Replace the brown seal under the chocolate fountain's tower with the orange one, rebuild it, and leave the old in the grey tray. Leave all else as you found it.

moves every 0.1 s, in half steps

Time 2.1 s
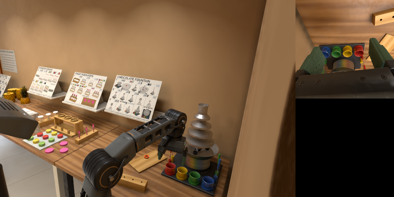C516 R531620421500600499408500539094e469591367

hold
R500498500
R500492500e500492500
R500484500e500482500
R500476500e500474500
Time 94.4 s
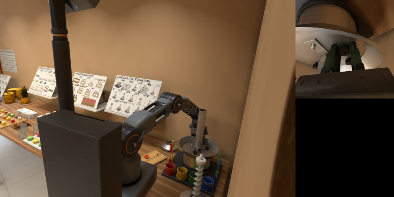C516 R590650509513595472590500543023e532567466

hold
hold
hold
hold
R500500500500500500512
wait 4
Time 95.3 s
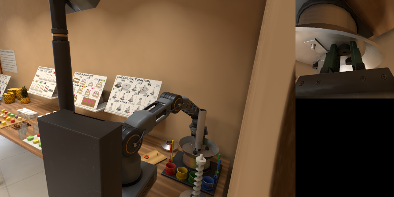C516 R590650509513595472590500543029e532567466

hold
hold
hold
R497480501
R492462506
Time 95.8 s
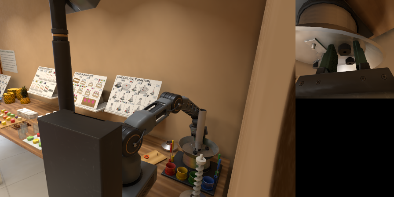C516 R590649509513595472590500543035e531566466

R476456513503492499500
R456460517506482500500
R434468507508468503500
R417474488509458503540
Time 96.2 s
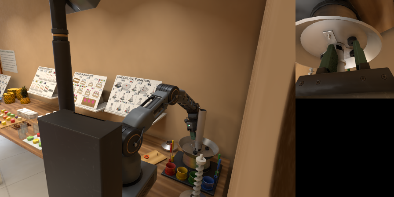C516 R582641511516596478584499555035e525554465

R414484466509450505540
R422490445510448508540
R444498430511452510540
R469504419513458513540
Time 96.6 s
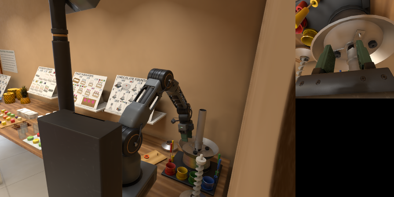C516 R566638500517598492559496581051e516535455

R488508418511464517500
R499508423509470518500
R505506430508474520500
R507506437508476520500
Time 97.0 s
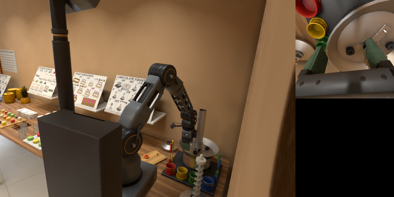C516 R564640484505600502539496592082e518529444

R507506449508478520500
R506510464508480520500
R506522483506486513500
R504530495
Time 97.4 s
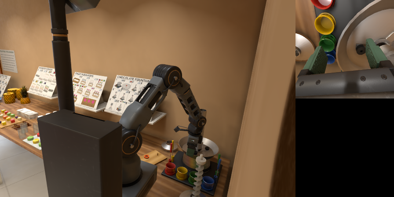C516 R566643476492599508526494596082e523530440

R501522503499498502500
hold
hold
hold
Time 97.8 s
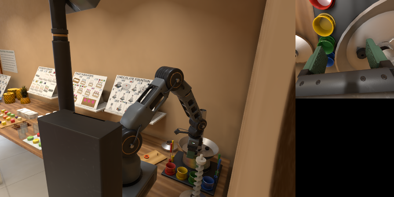C516 R566645476491599508525495597082e524532441

R514508484
R527516471
R523518476
R511514493
